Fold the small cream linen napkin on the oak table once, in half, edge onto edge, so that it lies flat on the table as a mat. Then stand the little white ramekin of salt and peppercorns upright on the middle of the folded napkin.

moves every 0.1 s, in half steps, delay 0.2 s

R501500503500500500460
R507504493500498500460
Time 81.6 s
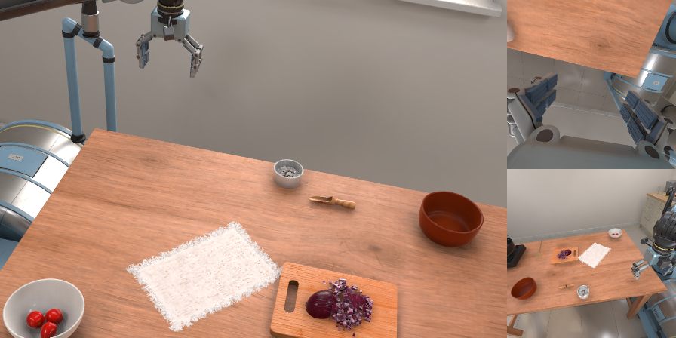C538 R466714617500600500402500519120

R517508477500494500460
R529516455500488500460
R542522434500484500460
R552528419500480500460
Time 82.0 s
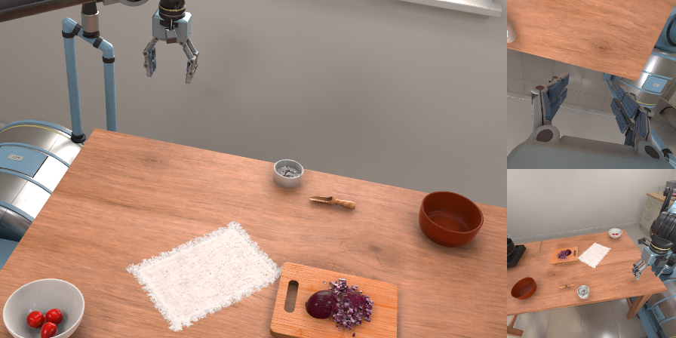C538 R468715614500600500401500516079

R557530411498478499468
R559532407498476499500
R560532406497476501500
R560532406497476501500
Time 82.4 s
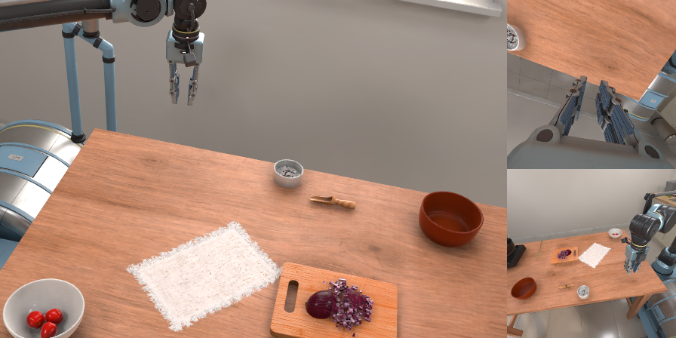C538 R478721598500600500400500502026

R559532407498478499500
R560530406498478499500
R560532406498476499500
R560532406498476499500
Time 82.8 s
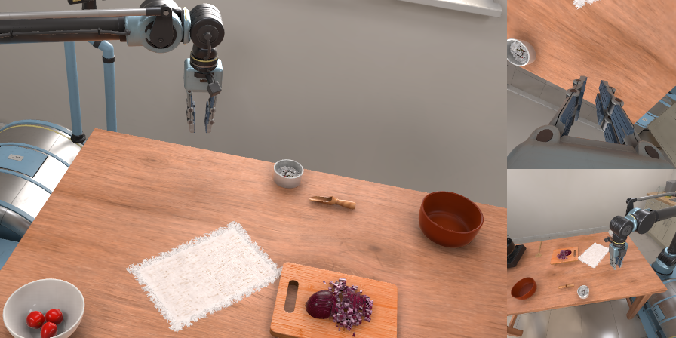C538 R490727579500600501401500486026

R558532406498476499500
R560532406497478501500
R560532406497478501500
R559536407498476499500
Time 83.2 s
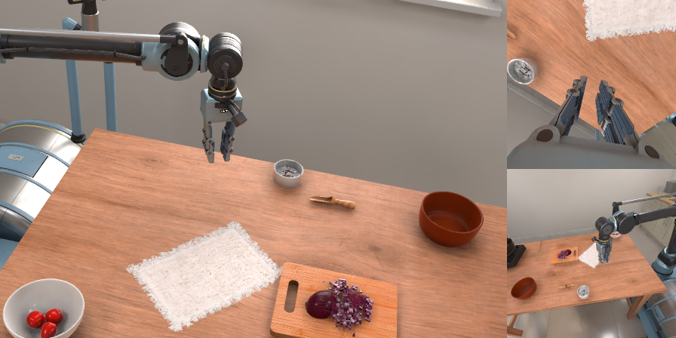C538 R501733559500600500405500470026

R558538409498476499500
R557546411498476499500
R555552414500478500500
R551558421500478500500
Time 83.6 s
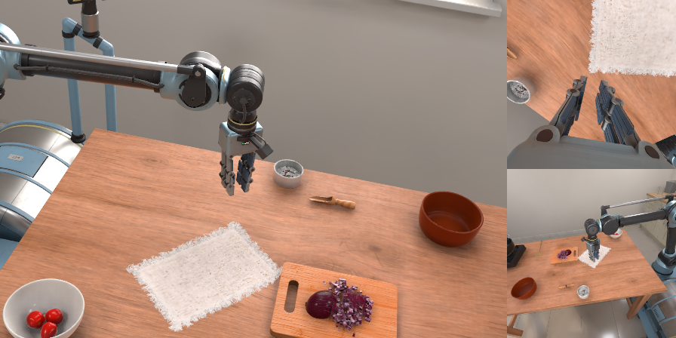C538 R513741540500600500411500455026

R547560430498480499500
R536554444498486499500
R525542461
R514524478
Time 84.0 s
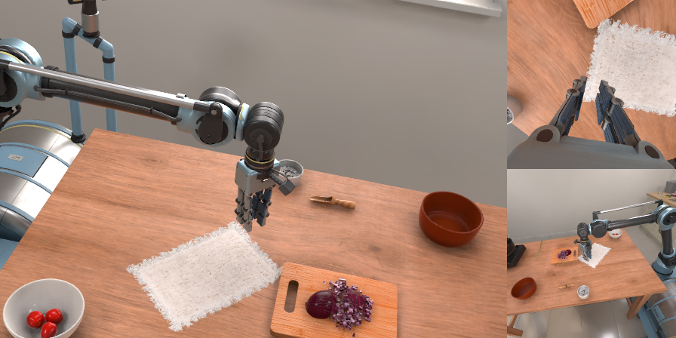C538 R523753525500600500418500442026

R506510494
R502502501
hold
hold
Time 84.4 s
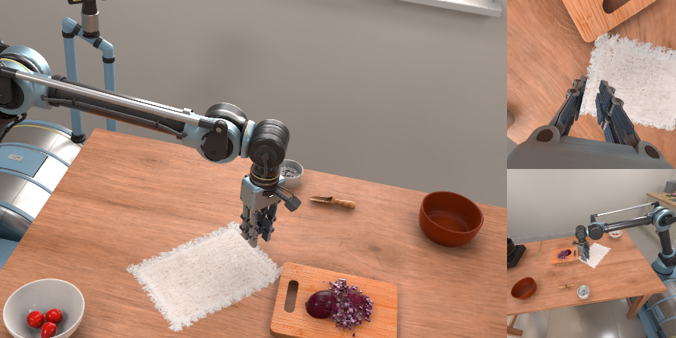C538 R526757520500600500419500441026

hold
hold
R500498504
R501496506
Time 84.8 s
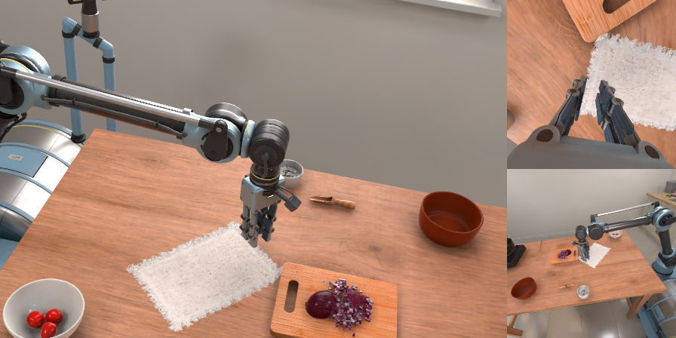C538 R526757520500600500419500441026

hold
hold
hold
R501504503
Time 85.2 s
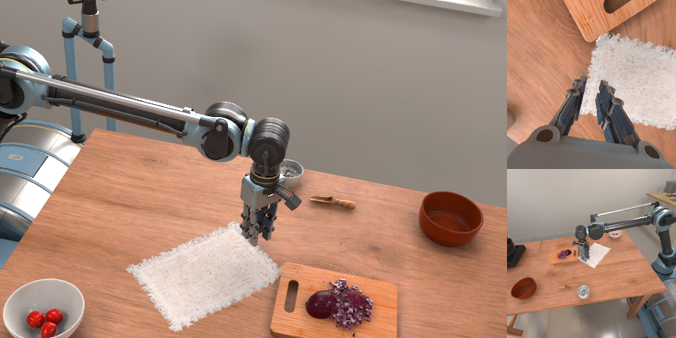C538 R526757521500600500419500441026

R501522503
R501538503
R502540501
R502532501499498502500
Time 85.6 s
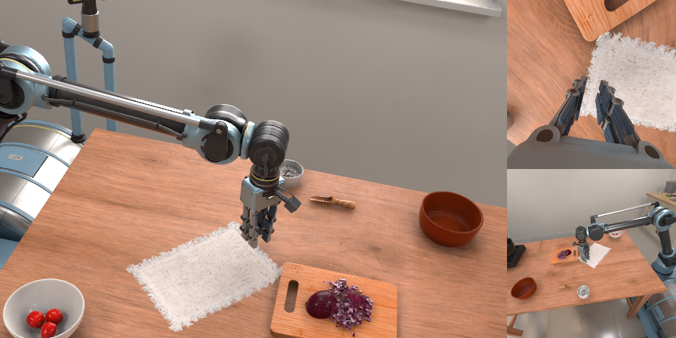C538 R526760521500600500419500441026

R502518501
R501510503
R499504502
R501506503
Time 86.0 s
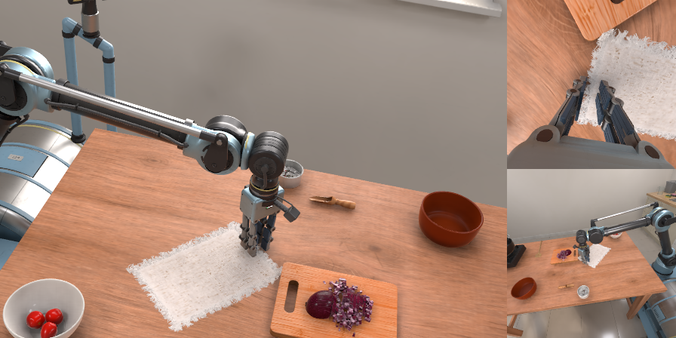C538 R526766521500600500419499441026

R501506503
R501506503
hold
hold
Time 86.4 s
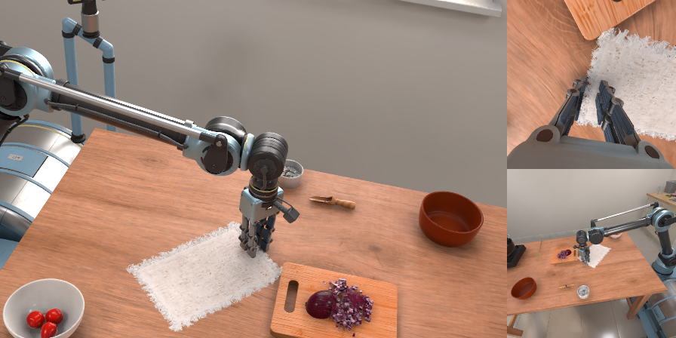C538 R526766521499600500419499441026

R501506503500500500490
R501506503500500500490
R501506503500500500490
R502506501500500500492
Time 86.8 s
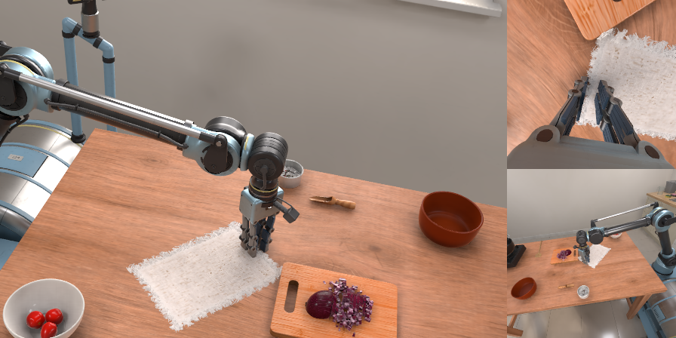C538 R526767521499600500419499441017

R502506501500500500494
hold
R501504503500500500495
hold
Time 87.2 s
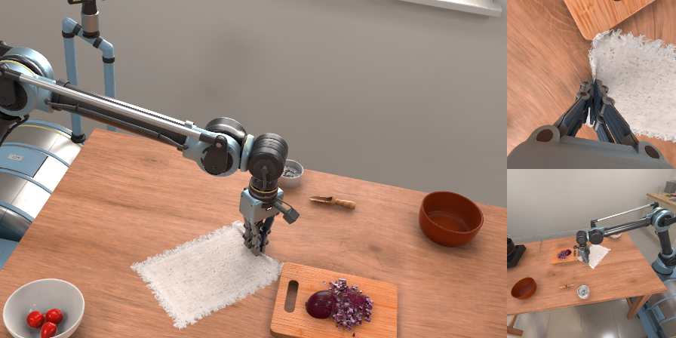C538 R526767521499600500419499441003

hold
R495488497504500493500
R488474492510502485500
R476458485517502477500
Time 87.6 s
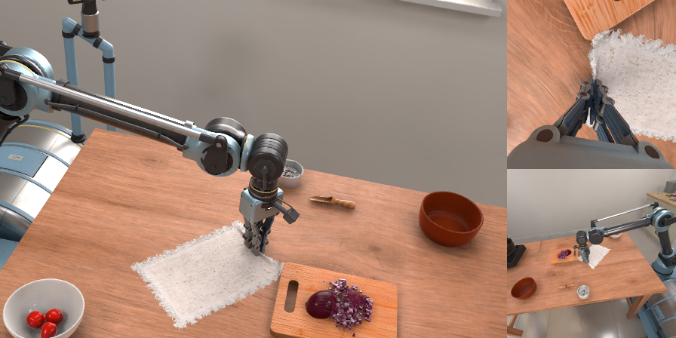C538 R526767521499600500420499441002

R470452481521500471500
R464454475523500467500
R462462474523500467500
R461472472523500467500
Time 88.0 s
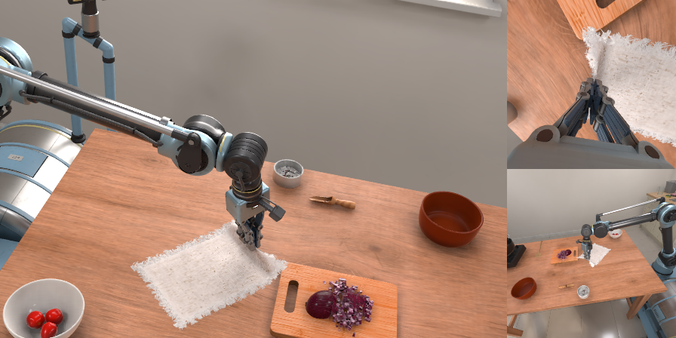C538 R521759517516598511421519442002

R460478474523500467500
R456484472523500467500
R456490469523500467500
R443496459523500467500
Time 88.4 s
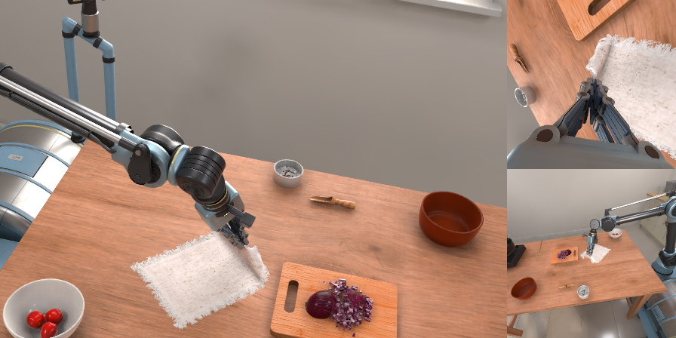C538 R513754512537589527428546448002

R431500451523500467500
R425508447524500470500
R425516447523500472500
R427522446517500477500
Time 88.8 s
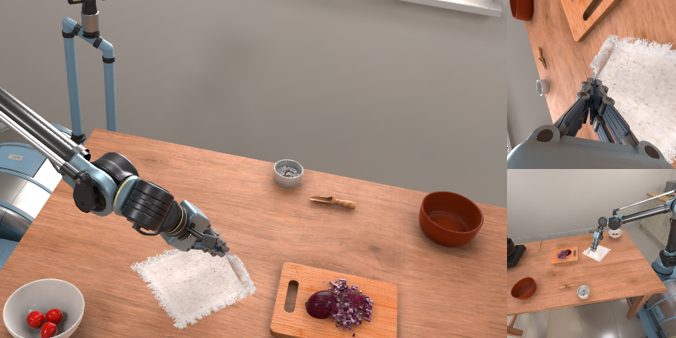C538 R501754503556572540442569457002

R425526450510500485500
R429530452
R433534452
R447530461496498507500
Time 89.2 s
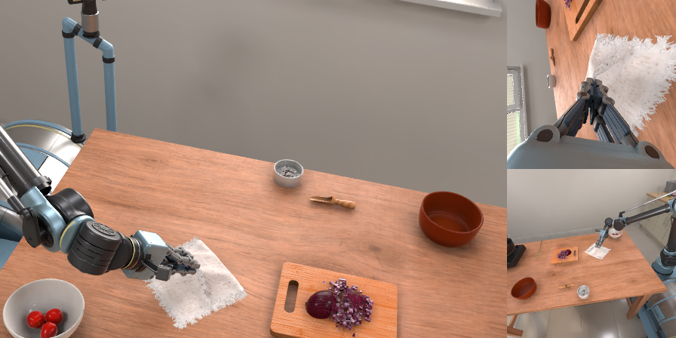C538 R486758492566559547453581465002

R462522471494498510500
R481512488
R495504497
hold
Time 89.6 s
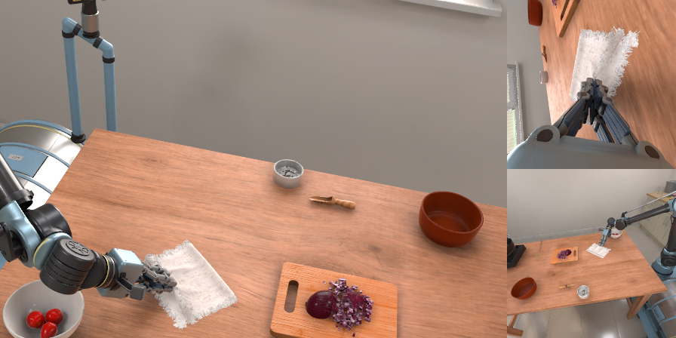C538 R476764485564562546450579463002

hold
hold
hold
R501498503500500500517
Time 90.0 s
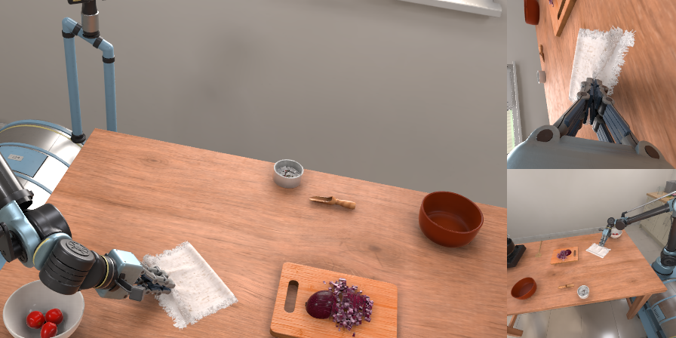C538 R476764484563562546450578463002

hold
hold
hold
hold
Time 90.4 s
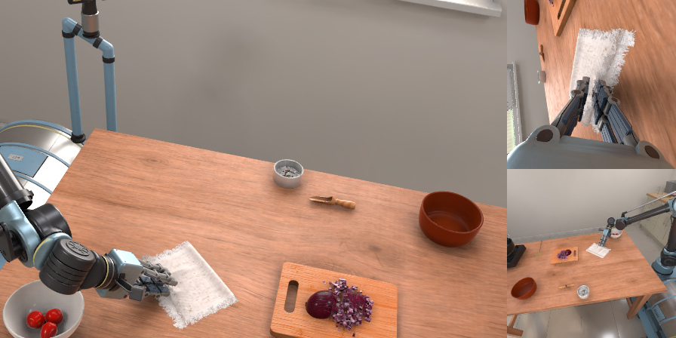C538 R476764484563562546450578463019

hold
R500496500499500502500
R495488497495500508500
R492478495489500517500
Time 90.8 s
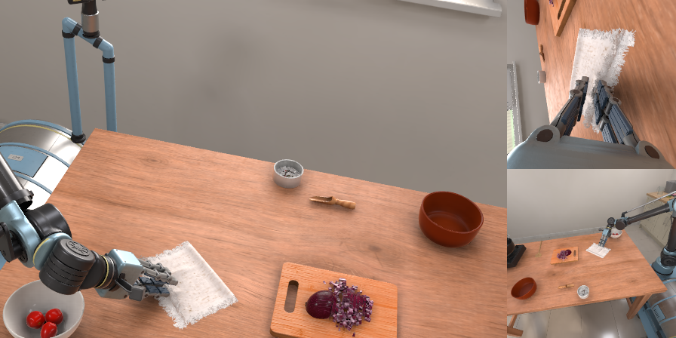C538 R476764484563562546450578463020

R488470492484500521500
R487466491482500524500
R487466491483500523500
R490470494485500519500
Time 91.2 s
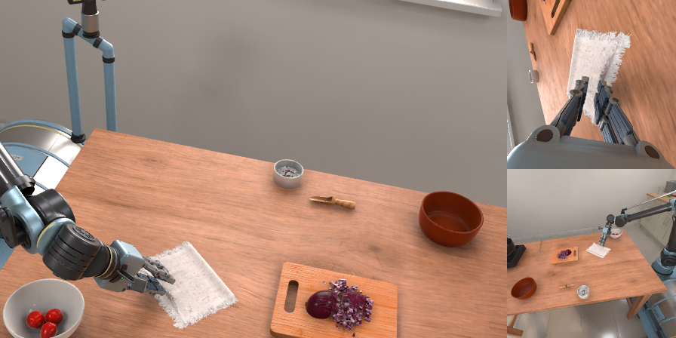C538 R474760483556572541442569457020

R493482496490500512500
hold
hold
hold
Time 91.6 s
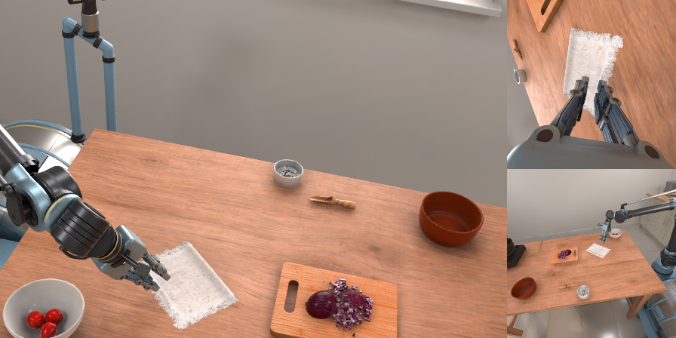C538 R472755481546582534434558452020

R513488520499500502540
R526476538497500505540
R544466561494500510540
R552466574491500511540
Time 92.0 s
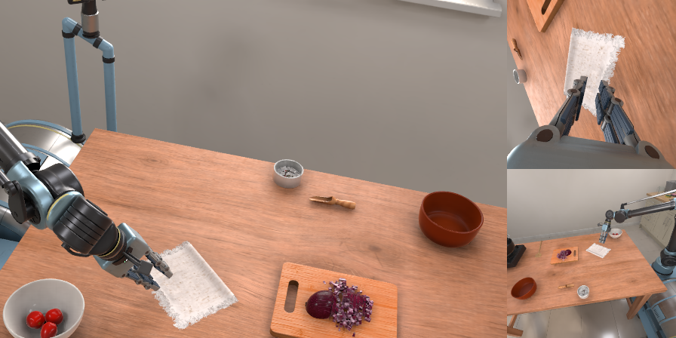C538 R473754483546582534434557451035

R563472588490500512540
R566482594490500512500
R570492595490500512500
R567496595491500513500
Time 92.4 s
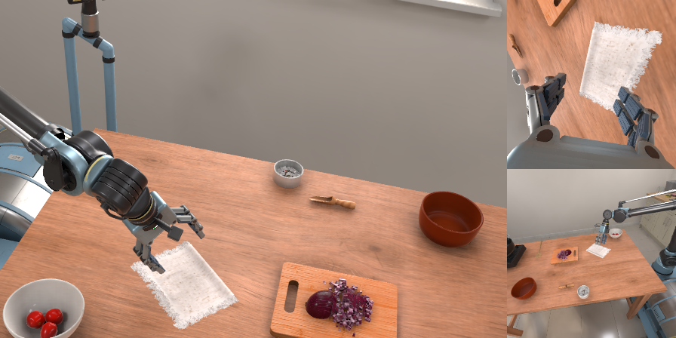C538 R484748498538588528429548448103

R567498595492500512500
R569498596492500512500
R567500595490500512500
R567500595490500512500
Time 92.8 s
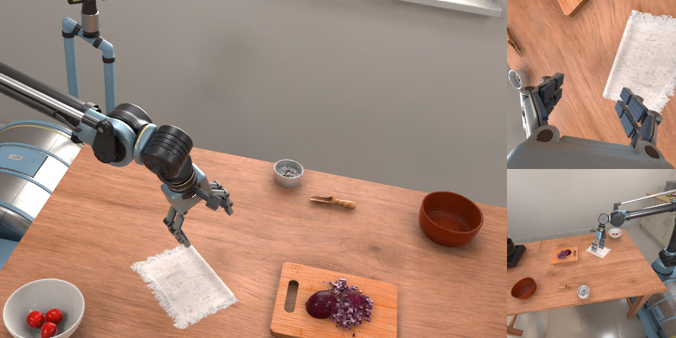C538 R497747517530593522425537445104

R566500597491500513500
R567500595492500512500
R567500595491500513500
R567498595490500512500
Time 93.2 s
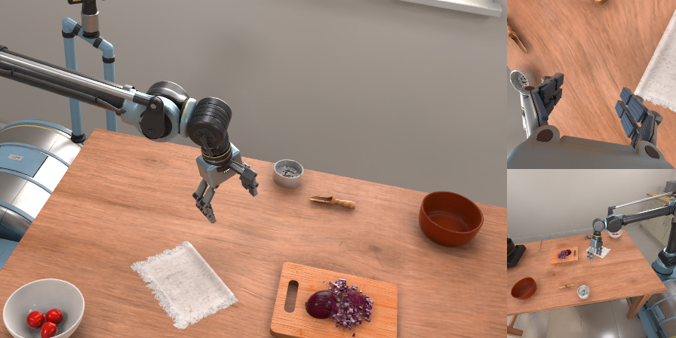C538 R511747535521597515422526443104

R569500596491500513500
R567500595492498512500
R567502595492498512500
R567500595490500512500
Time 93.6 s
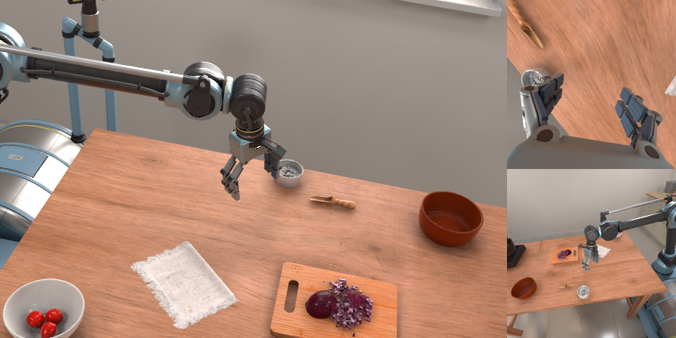C538 R524747554512599509420515442104

R567506595490500512500
R567514592492500512500
R561524587496500507500
R554530575498500503500
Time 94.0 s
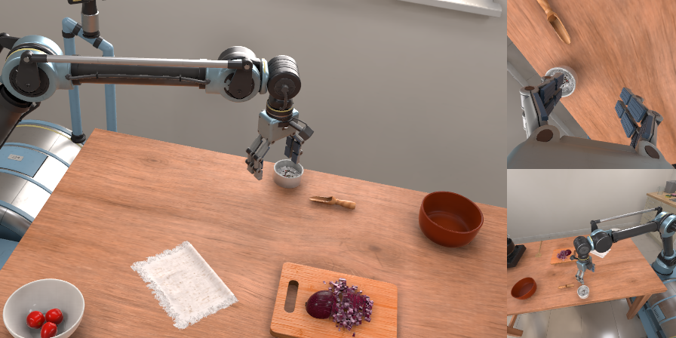C538 R537748573503600502419503441104

R539530558
R528524537
R513512520
R506504509
